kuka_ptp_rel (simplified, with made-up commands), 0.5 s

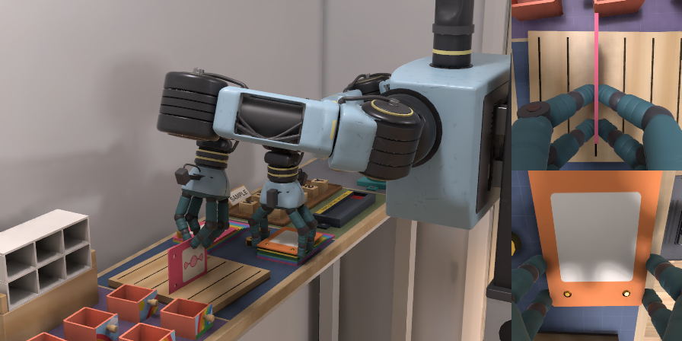R joints 75 26 -91 110 -106 88 84, 380 -34 850, 0 0 -100, -100 0 0, 84, tips 19 -50 131, 19 50 131, -19 50 132, -19 -50 132. L joints 103 30 -112 104 -90 89 68, 452 156 909, 3 31 -95, 100 -6 1, 0, tips 19 5 130, 19 -6 131, -19 -6 131, -19 6 130. Torso joints 672. Base. Camera -336 1298 1455, 48 -83 -29, -87 -50 -1

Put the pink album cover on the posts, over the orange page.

R: PTP_REL {A1 -0.72, A2 -0.30, A3 -0.56, A4 -1.10, A5 -0.38, A6 -0.56, A7 -0.61}
R: GRIP(71.4)
R: SET_thumb({thumb_x 0.0, thumb_y -15.7, thumb_z -0.5})
R: SET_index({index_x 0.0, index_y 26.0, index_z 0.9})
R: SET_middle({middle_x 0.0, middle_y 25.6, middle_z 0.1})
R: SET_ring({ring_x 0.0, ring_y -24.9, ring_z 0.1})
L: PTP_REL {A1 6.99, A2 0.48, A3 5.98, A4 -0.99, A5 7.66, A6 8.66, A7 -2.38}
